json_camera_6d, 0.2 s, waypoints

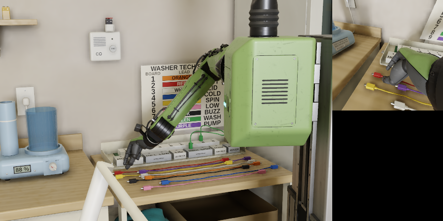R -146 198 1664, -47 88 10, -29 -26 92, 12, tips 15 27 124, 15 66 126, 7 43 75, -10 40 66. Base. Camera 542, -1 -98 -19
{"arm": {"position": [-0.146, 0.198, 1.664], "rotation": [-0.835, -0.404, -0.375, -0.288, -0.260, 0.922], "gripper": 0.012, "thumb": [0.015, 0.027, 0.124], "index": [0.015, 0.066, 0.126], "middle": [0.007, 0.043, 0.075], "ring": [-0.010, 0.040, 0.066]}, "base": [0.000, 0.000, 0.000]}

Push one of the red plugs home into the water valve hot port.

{"arm": {"position": [-0.156, 0.206, 1.664], "rotation": [-0.786, -0.496, -0.370, -0.320, -0.186, 0.929], "gripper": 0.012, "thumb": [0.015, 0.027, 0.124], "index": [0.015, 0.066, 0.126], "middle": [0.006, 0.043, 0.075], "ring": [-0.010, 0.041, 0.065]}, "base": [0.000, 0.000, 0.000]}
